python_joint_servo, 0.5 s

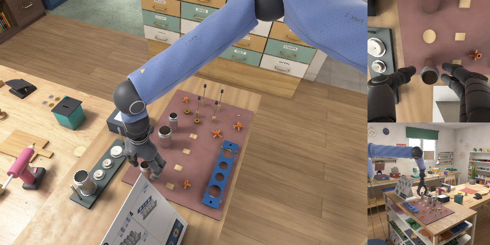R joints 90 20 -117 93 -63 -1 -34, 762 -48 89, 0 0 -100, -96 -27 0, 60, tips 0 -42 177, 15 41 178, -15 41 178. Torso joints 923. Base. Camera 366 212 909, 41 -49 -77, -75 -66 2
arm.servo_j([1.573, 0.353, -2.039, 1.616, -1.104, -0.021, -0.587])
arm.gripper.move(0.060)
arm.move_thumb(0.000, -0.042, 0.177)
arm.move_index(0.015, 0.041, 0.178)
arm.move_middle(-0.015, 0.041, 0.178)
torso.move(0.923)
base.move(0.000, 0.000, 0.000)

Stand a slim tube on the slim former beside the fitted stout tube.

arm.servo_j([1.575, 0.352, -2.042, 1.617, -1.099, -0.022, -0.586])
arm.gripper.move(0.063)
arm.move_thumb(0.000, -0.043, 0.177)
arm.move_index(0.015, 0.042, 0.178)
torso.move(0.921)
